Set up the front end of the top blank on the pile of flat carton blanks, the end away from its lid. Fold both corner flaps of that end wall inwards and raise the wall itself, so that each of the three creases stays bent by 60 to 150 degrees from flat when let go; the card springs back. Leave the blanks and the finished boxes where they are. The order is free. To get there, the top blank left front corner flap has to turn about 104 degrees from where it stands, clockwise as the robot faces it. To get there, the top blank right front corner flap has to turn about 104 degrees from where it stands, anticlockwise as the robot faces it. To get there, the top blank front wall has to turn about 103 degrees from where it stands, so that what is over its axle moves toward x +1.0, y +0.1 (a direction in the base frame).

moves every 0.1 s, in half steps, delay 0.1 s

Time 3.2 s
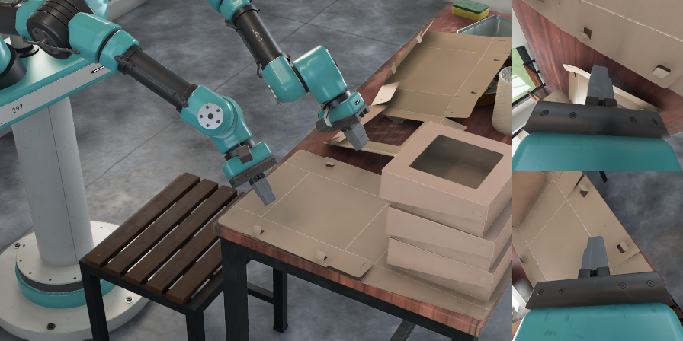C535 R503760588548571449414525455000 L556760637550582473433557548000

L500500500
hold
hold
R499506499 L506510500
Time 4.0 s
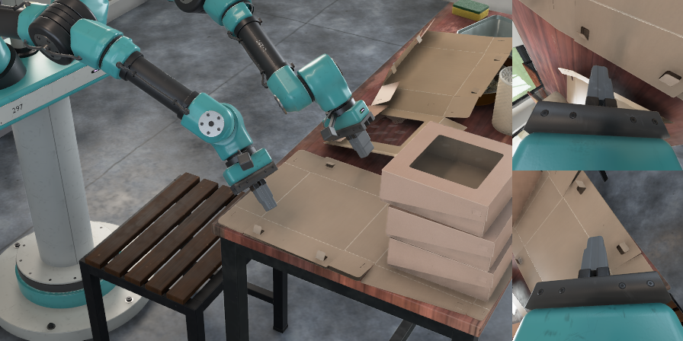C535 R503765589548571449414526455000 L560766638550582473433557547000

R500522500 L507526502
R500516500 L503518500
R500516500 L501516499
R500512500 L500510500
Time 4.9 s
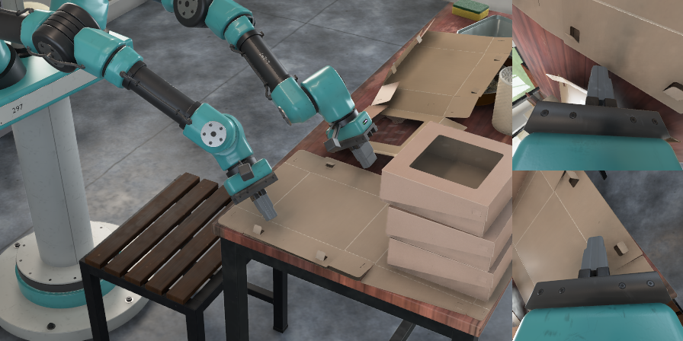C535 R503769589548571449414526455000 L561771639550582473433557547000

R500506500 L500506500
hold
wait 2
R500502500 L500502500
R500506500 L500506500
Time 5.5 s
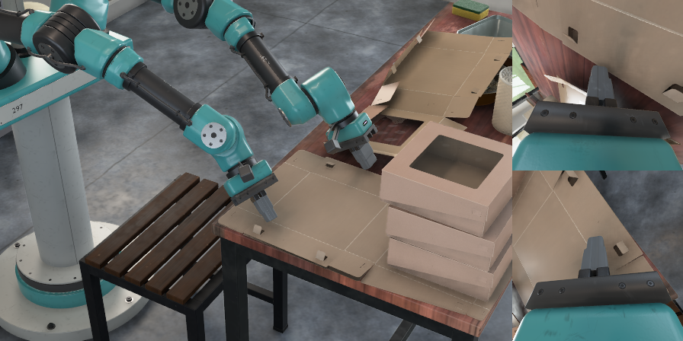C535 R503770589548571449414526455000 L561772639550582473433557547000

hold
hold
hold
R500502500 L501502499
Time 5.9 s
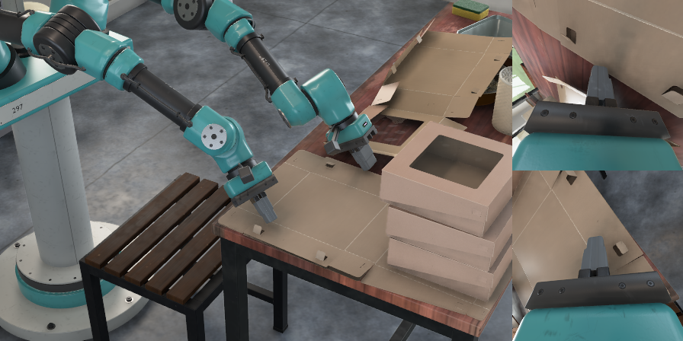C535 R503771589548571449414526455000 L560773639550582473433557547000

R500504500 L501506499
R500504500
hold
hold
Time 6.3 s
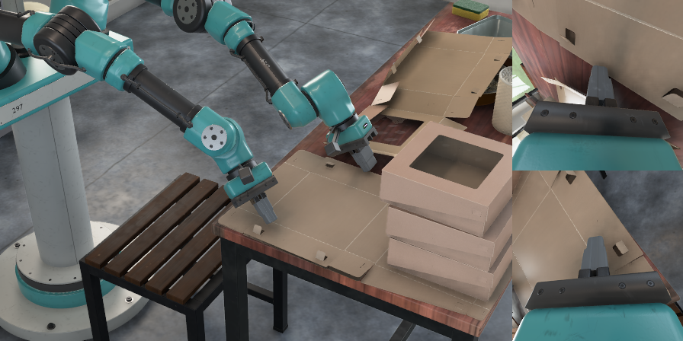C535 R503772589548571449414526455000 L561774638550582473433557547000

R500504500 L500502500
R500506500 L500506500
hold
hold
hold
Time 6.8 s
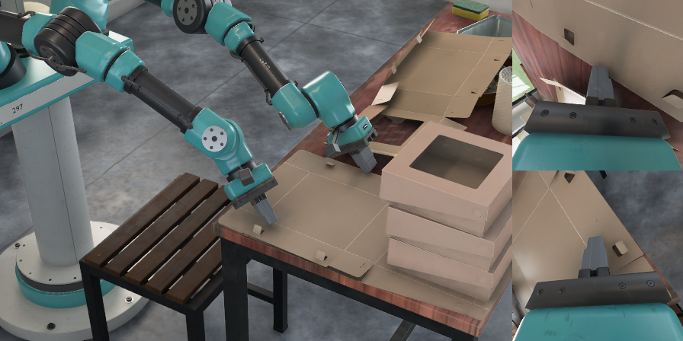C535 R503772589548571449414526455000 L561774638550582473433557547000

R500504500 L500502500
R500506500 L500506500
hold
hold
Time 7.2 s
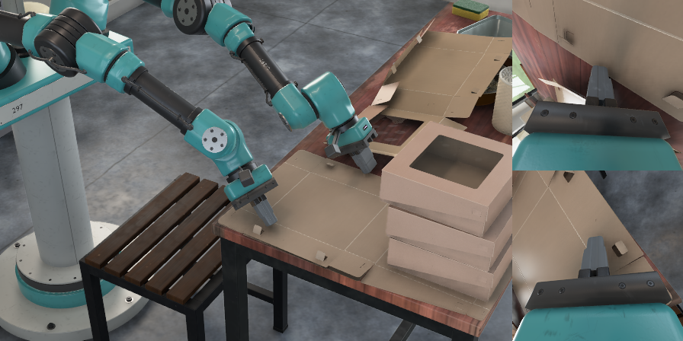C535 R503773589548571449414526455000 L561775638550582473433557547000

hold
R500504500 L500502500
R500506500 L500506500
R500506500
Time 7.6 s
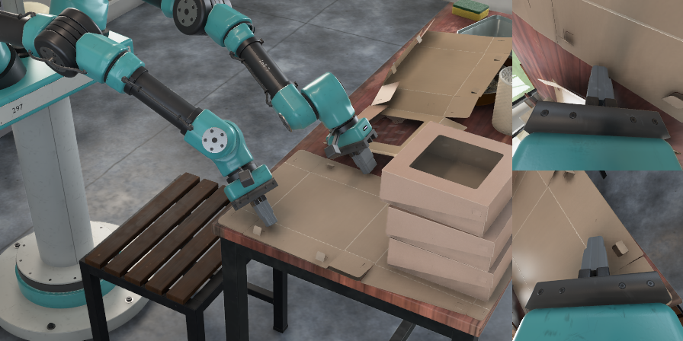C535 R503773589548571449414526455000 L561775638550582473433557547000

hold
hold
R499498501
R496494501501500499526
R493488504503500500500 L500506500
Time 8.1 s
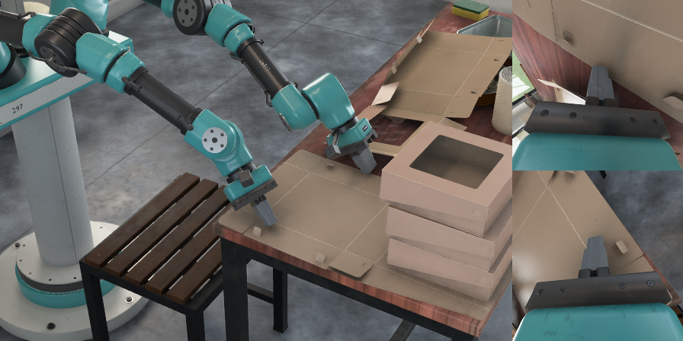C535 R503773589548571449414526455000 L561775638550582472433557547000

R494484506503502500500
R493486513509508497500
R488490517516514496500
R486492522520518495500
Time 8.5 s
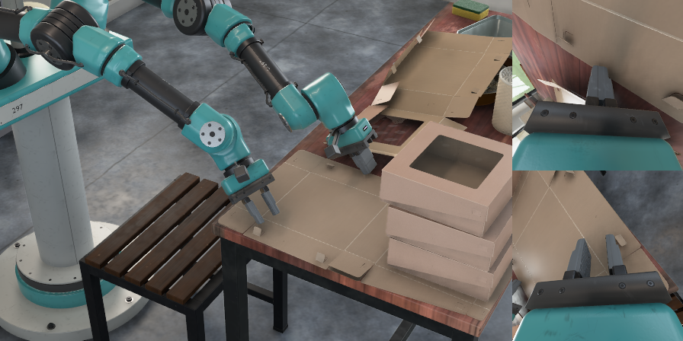C535 R501770591546574451412530462026 L561775638550582472433557547000

R486494525523520495500
R485500528524522496500
R485500528523522497500
R485500531523524497500
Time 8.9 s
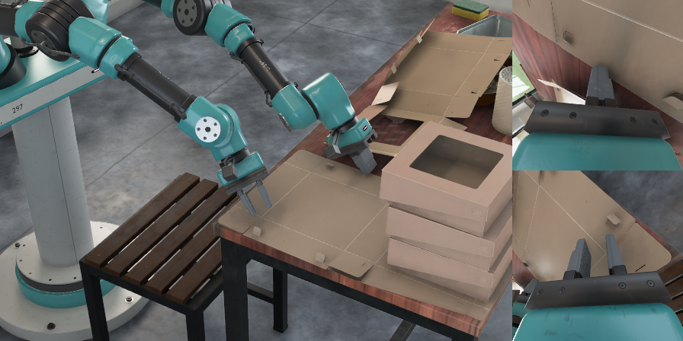C535 R497769597541580457409538483026 L561775638550582472433557547000

R484500532524526496500
R484500532524528499500
R484500529524526502500
R484502529524528502500
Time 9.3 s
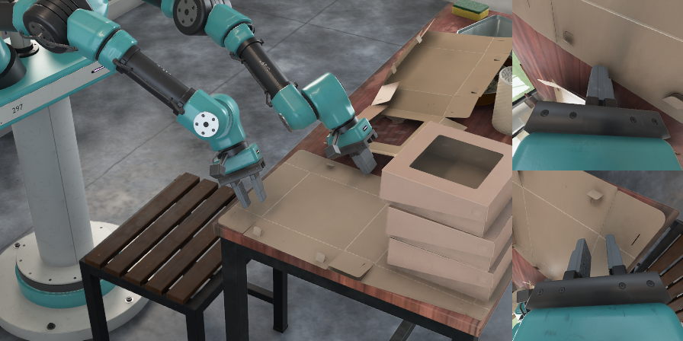C535 R494769605534587464408539509026 L561775638550582472433557547000

R484502529523528503500
R485502531521528505500
R485504528520528506500
R487508524518526507500
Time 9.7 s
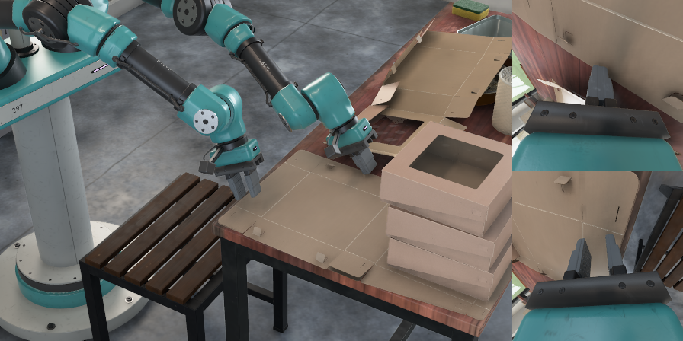C535 R491769610525592471411534532026 L561775638550582472433557547000

R490514521517524509500
R496518513515524507500
R501522504513524507500
R501520499508522506500
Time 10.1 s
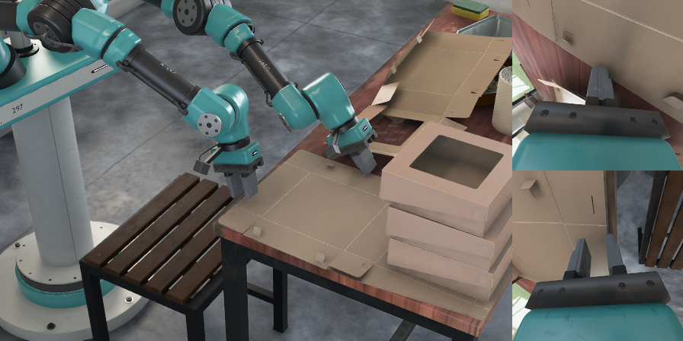C535 R489772614515597479418524551026 L561775638550582472433557547000

R501518499507518504500
R501514496
R501514499501502501500
R500510500
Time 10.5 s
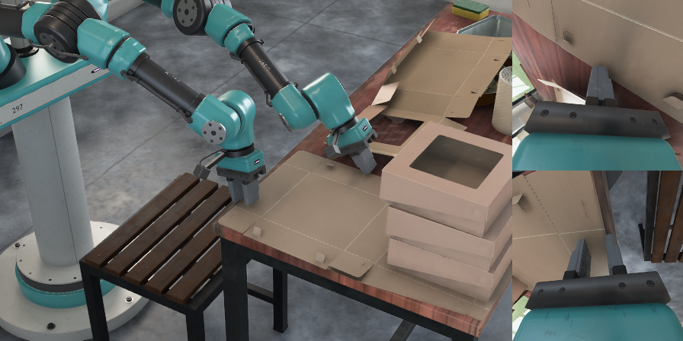C535 R489775614510598482423519561026 L561775638550582472433557547000

hold
hold
R500506500
R500504500
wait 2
R500500500
R500496500
R497494503
R493494504
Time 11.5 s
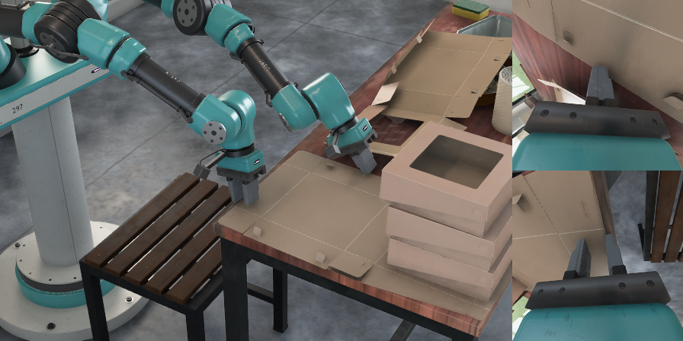C535 R489775614509598482423519561026 L561775638550582472433557547000

hold
hold
hold
R490500487
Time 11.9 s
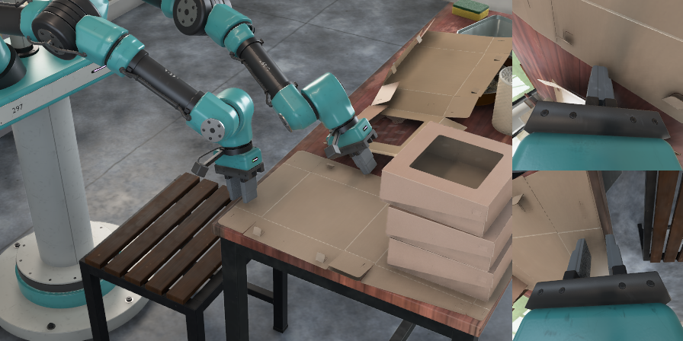C535 R488774614510598481423519561026 L561775638550582472433557547000

R479500473
R469498457
R465498450
R461500446
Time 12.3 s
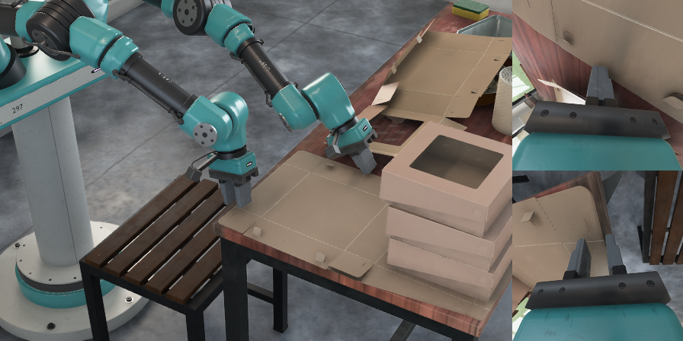C535 R484774608510598481423519561026 L561775638550582472433557547000

R461502449
R469504457
R478506469
R489508483
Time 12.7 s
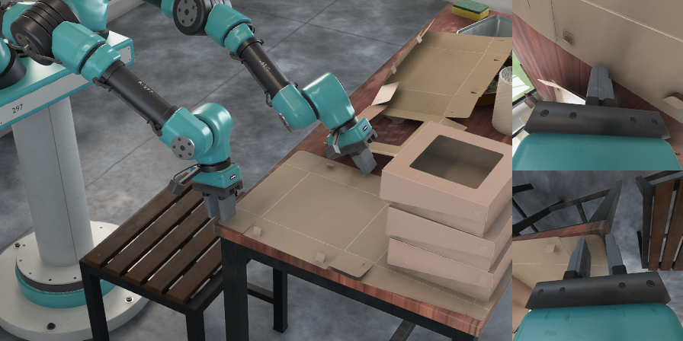C535 R476775598510598482423519561026 L561775638550582472433557547000

R496508493
R500506500
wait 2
R503502497499500499500
R506500497496500496500
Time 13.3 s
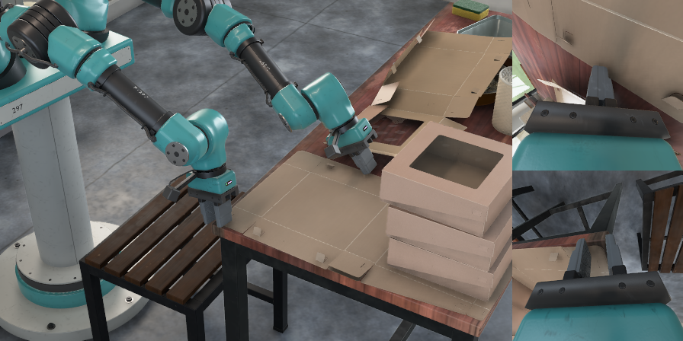C535 R475776596510598482423519561026 L561775638550582472433557547000

R509500494
R509502494
R507500496
R506498497
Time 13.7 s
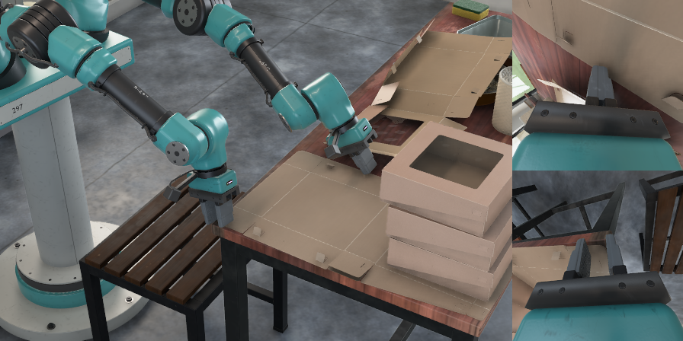C535 R476775595511597481423521560026 L561775638550582472433557547000

R503494497497500497500
R503490497494500494500
R503488500493500493500
R503486503492500494500
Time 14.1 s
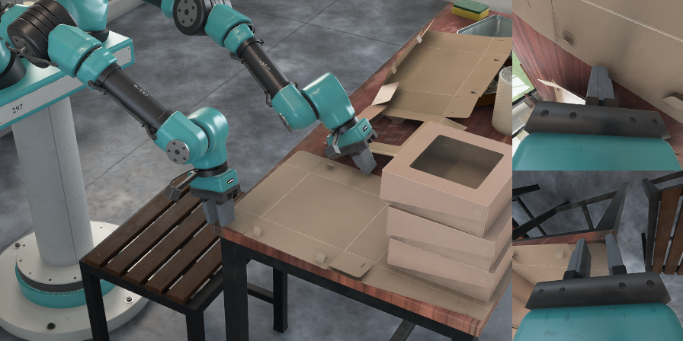C535 R477774595514596478424525560026 L561775638550582472433557547000

R501486501489500494500
R503484500487500493500
R504484501486500491500
R504484504486500491500
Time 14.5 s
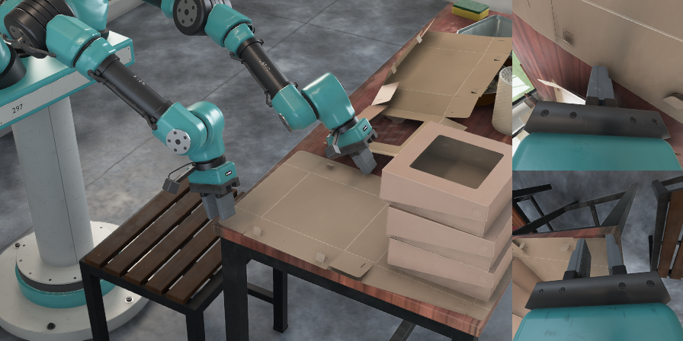C535 R477771595518594471425532558026 L561775638550582472433557547000

R503490503
hold
R499502499500500500500
hold
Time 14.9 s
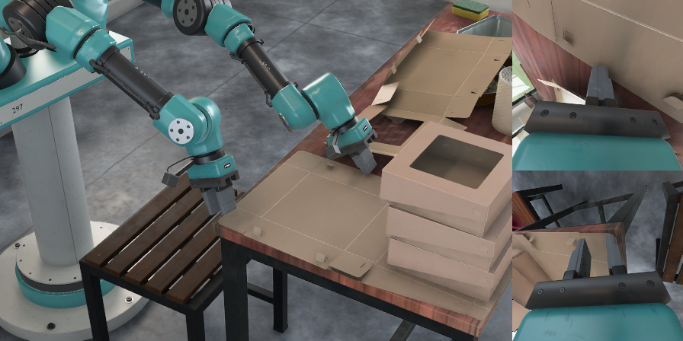C535 R478769595522591465426539555026 L561775638550582472433557547000

R501500501
R511502511500500497500
R524504524
R536506537501498496500
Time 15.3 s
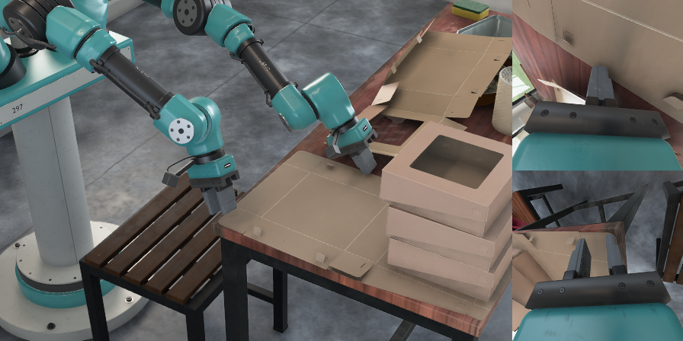C535 R479769596523591465427540555026 L561775638550582472433557547000

R545508546500498494500
R546508550502500493500
R545510549502500493500
R539512540501500496500
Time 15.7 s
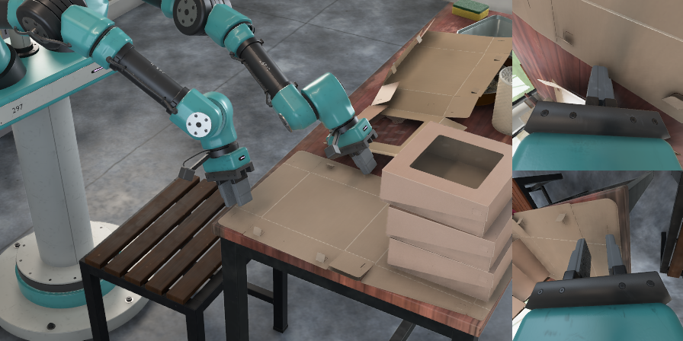C535 R489771607527590466428542555026 L561775638550582472433557547000

R528516529501500496500
R515518516
R504512504 L499506501
R499508501 L497506503
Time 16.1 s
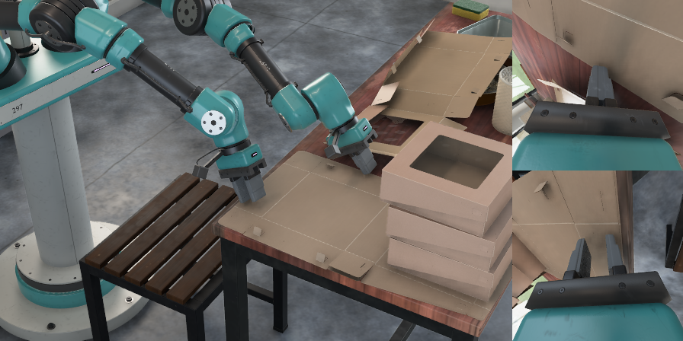C535 R493774612529590466429544555026 L561775638550582472433557547000

R496506504 L493506504
R489506508 L489508508501500499500
R484506513 L483506511
R484506513 L481506512
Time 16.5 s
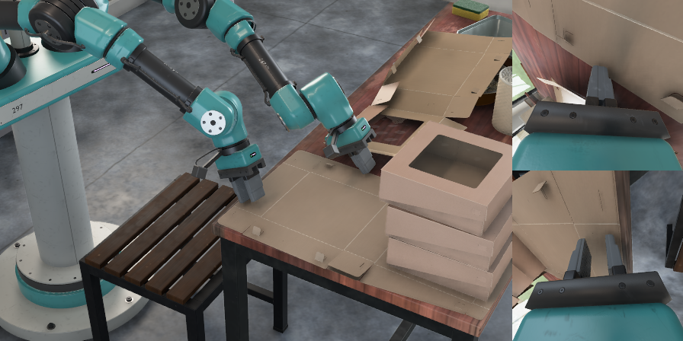C535 R492774613529589466429544555025 L559775639552581473434558547000

R487506510 L484508510
R491502506 L490506504
R493496504
R487494510
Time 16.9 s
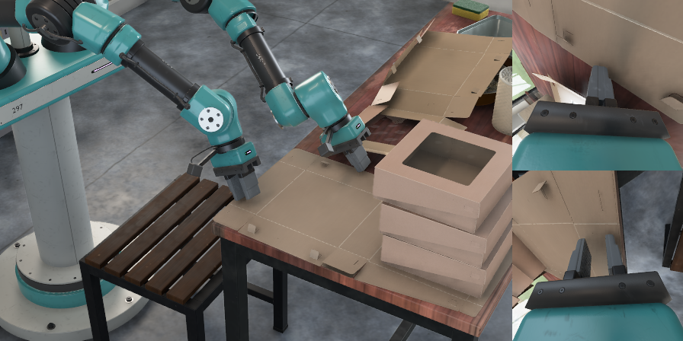C535 R490774615529589466430544555025 L557775641552581473434558547000

R479492515
R477498517
R481502515
R491502508
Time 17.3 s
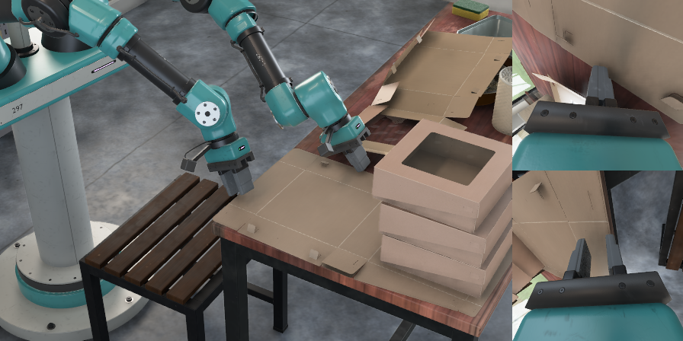C535 R486773618529589466429544555026 L557775641552581473433558547000

hold
hold
R509498489
R520496475499500496500
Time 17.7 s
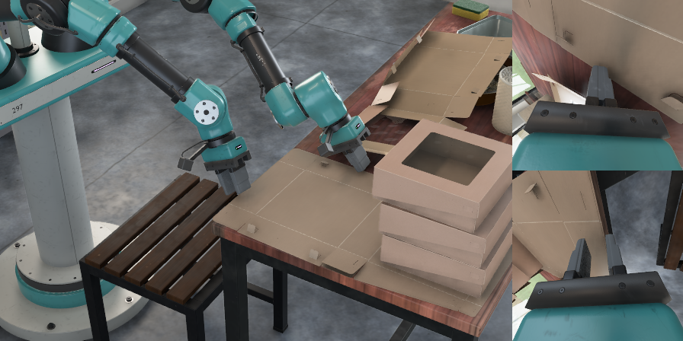C535 R486773619529589466429544555026 L557775641552581473433558547000

R530494462497500494500
R537492452496500493500
R543492444494500491500
R546492438493500490500
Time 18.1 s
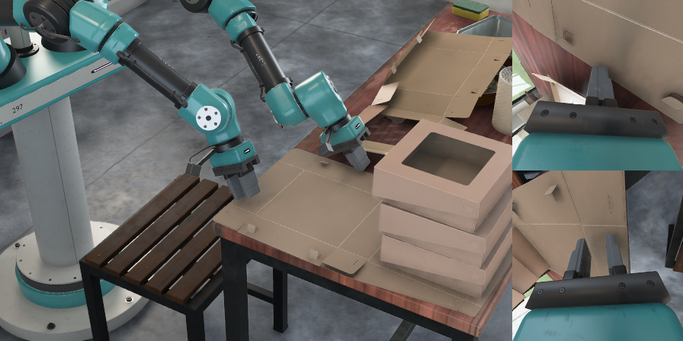C535 R492772611532588464431547555026 L557775641551581473433558547000

R549494436492500489500
R549498433492500489500
R535504433492502491500
R516506437493502493500
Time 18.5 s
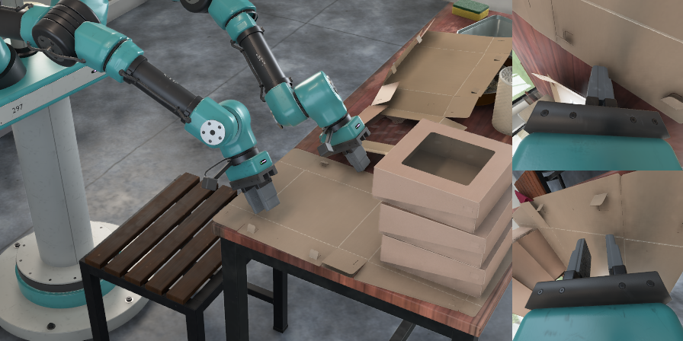C535 R503771595539583460435556552026 L557775641551581473433558547000

R494506448497500497500
R476506459
R478502483501500501500
R483502500
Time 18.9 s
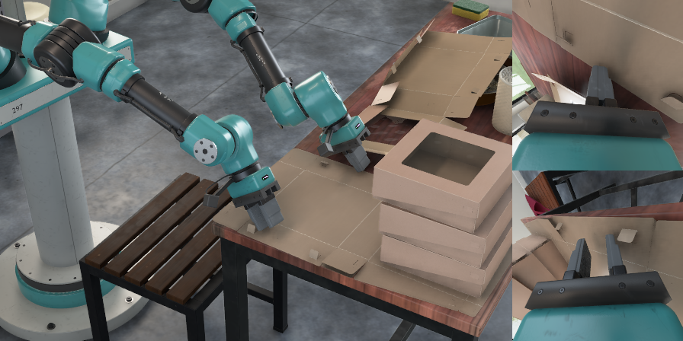C535 R501772585540581458436558551026 L557775641551581473433558547000

R489500508
R489500511
R489502511
R491502508
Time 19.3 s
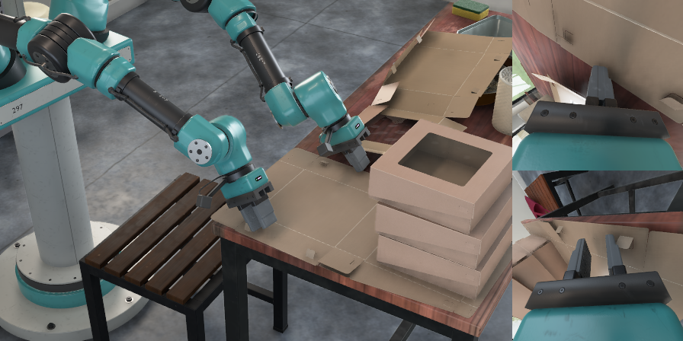C535 R499772587540582458436558551025 L557775641551581473433558547000

R494500506
hold
hold
hold
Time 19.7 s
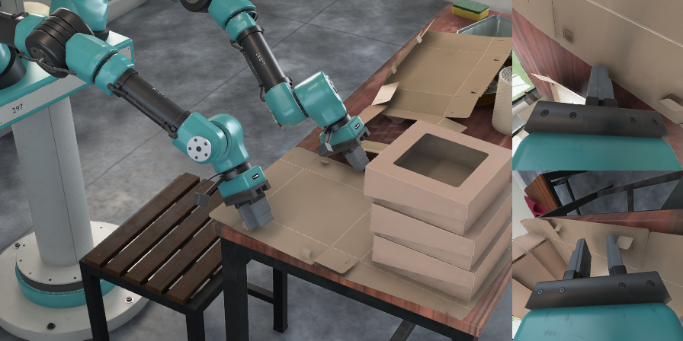C535 R498772588540582458436557551026 L557775641551581473433558547000

R510492510499498499500
R518486521499496499500
R512484541504494504500
R499492557511494509500
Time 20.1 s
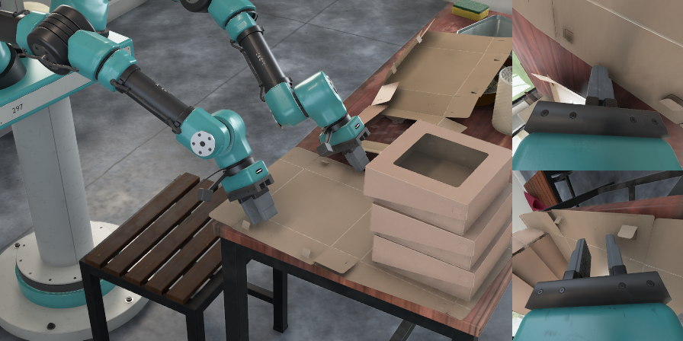C535 R500770593540582460434556550026 L557775641551581473433558547000

R485496571515492513500
R472504575518492516500
R459508573522492517500
R451510567522494520500
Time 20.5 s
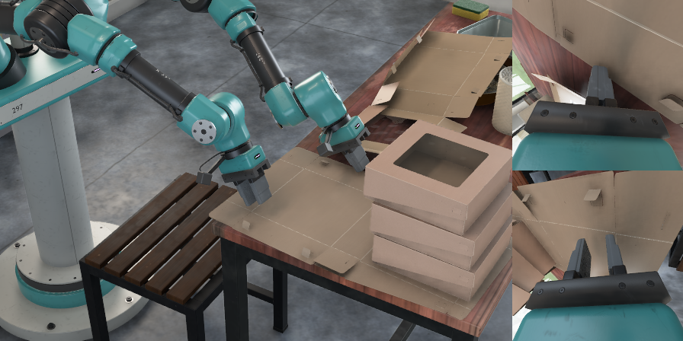C535 R494770608533591474426542553026 L557775641551581473433558547000

R448510562522494520500
R454514556521496519500
R467522535517498514500
R484528518513500510500
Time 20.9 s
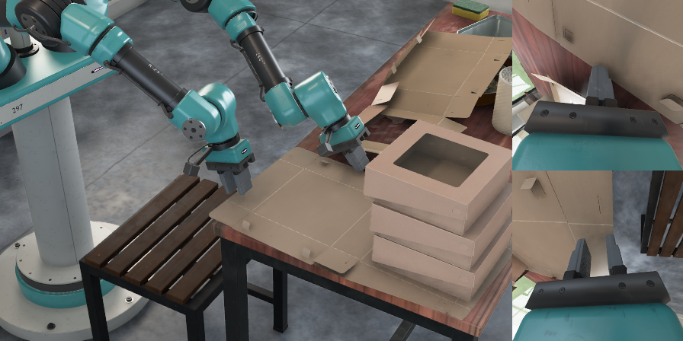C535 R485772619522597487421526555026 L557775641551581473433558547000

R496524504
R503514500
hold
hold
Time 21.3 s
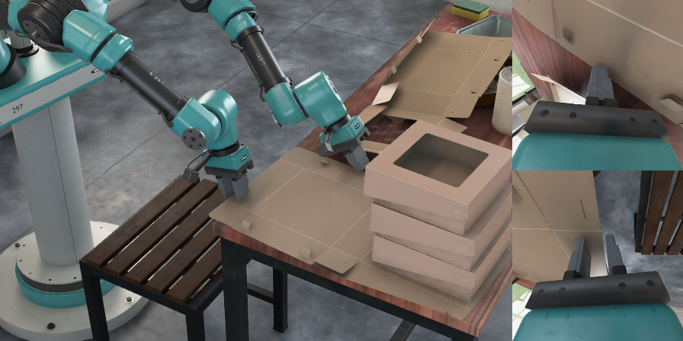C535 R484776620519598491420521556026 L557775641551581473433558547000

hold
hold
R503500497
R504500496
R504500496
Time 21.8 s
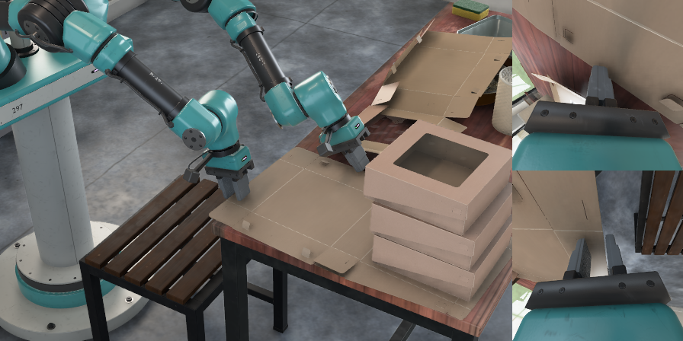C535 R485776620519598491420521556026 L557775641551581473433558547000

hold
R501498499
R503496497499500499500
R504492499496500496500
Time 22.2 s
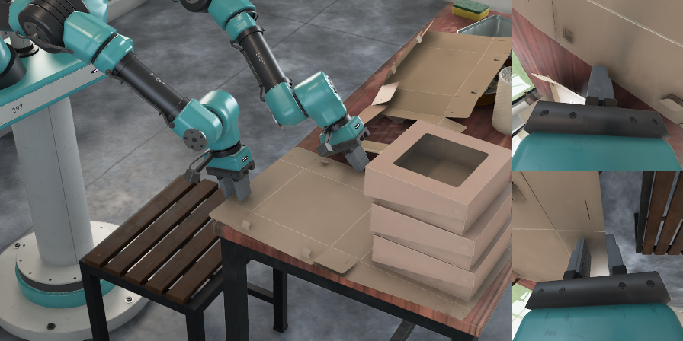C535 R485776619520598491420521556026 L557775641551581473433558547000

R504490499496500493500
R504490499494500491500
R504492499494500491500
R504494501496498493500
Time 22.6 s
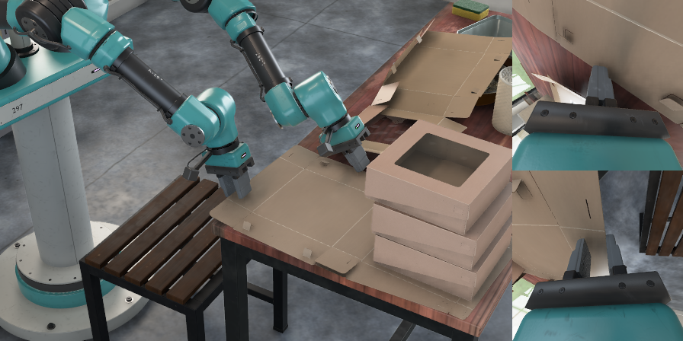C535 R486774619524596487421527556026 L557775641551581473433558547000

hold
hold
R501500501500500500500
hold
R503500500500500497500
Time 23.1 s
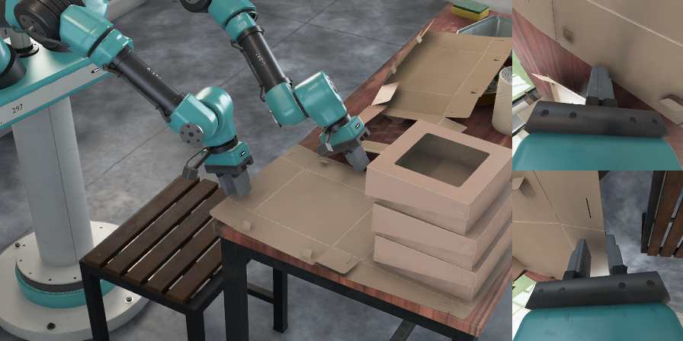C535 R486774619526596486421529555026 L557775641551581473433558547000

R500500500493500490500
R499500501488498481500
R499500501485498479500
R497504503485498479500
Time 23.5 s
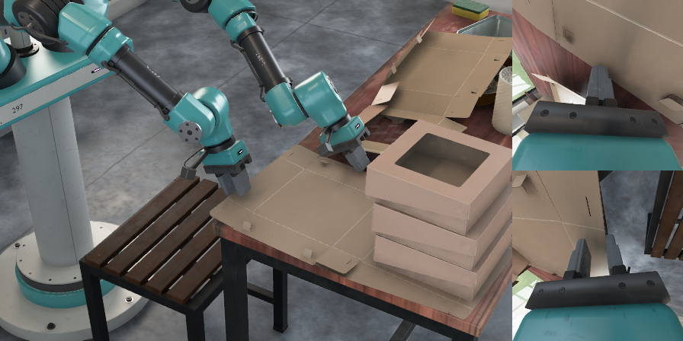C535 R486774619534592480424540552026 L557775641551581473433558547000

R497504506492498486500
R496504504
hold
R499502501
